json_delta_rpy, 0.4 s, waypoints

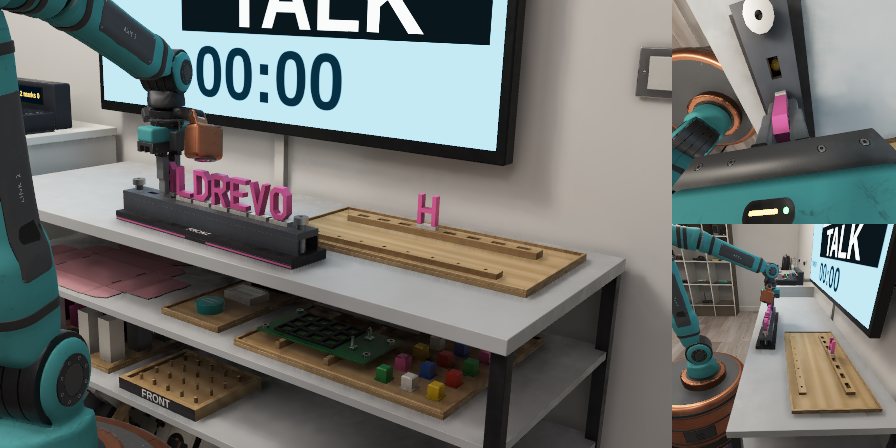R 349 335 81, 0 0 -100, 89 45 0, 14. Base. Camera 14 -1197 416, 40 88 -25, 91 -41 3

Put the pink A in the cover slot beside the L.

{"arm": {"position": {"x": -0.1, "y": 0.4, "z": -6.0}, "grip": 0.00}, "base": {"forward": 0.0, "left": 0.1, "turn_left": 0.0}}
